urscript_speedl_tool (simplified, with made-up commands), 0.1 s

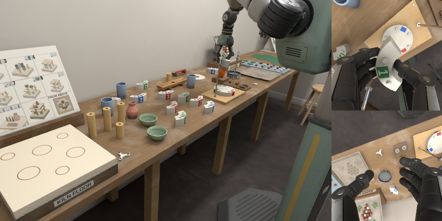R 647 185 1517, 0 100 0, -84 0 -55, 49, tips 0 -35 144, 23 33 146, 0 33 146, -23 33 146. L 344 319 1356, -2 100 -2, 99 3 10, 26, tips 0 21 143, 23 -20 145, 0 -23 146, -23 -19 145. Base. Camera 536, 2 44 90, 100 -5 0

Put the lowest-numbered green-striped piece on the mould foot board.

right: speedl(in_tool([0.000, 0.000, 0.000, 0.00, 0.00, 0.00]), a=5)
right: rq_move(153)
right: set_thumb([0.000, 0.000, 0.000])
right: set_index([0.000, 0.000, 0.000])
right: set_middle([0.000, 0.000, 0.000])
right: set_ring([0.000, 0.000, 0.000])
left: speedl(in_tool([0.005, 0.010, 0.225, 0.00, 0.00, 0.00]), a=5)
left: rq_move(231)
left: set_thumb([0.000, 0.000, 0.000])
left: set_index([0.000, 0.000, 0.000])
left: set_middle([0.000, 0.000, 0.000])
left: set_ring([0.000, 0.000, 0.000])
set_base([0.000, 0.000, 0.00])
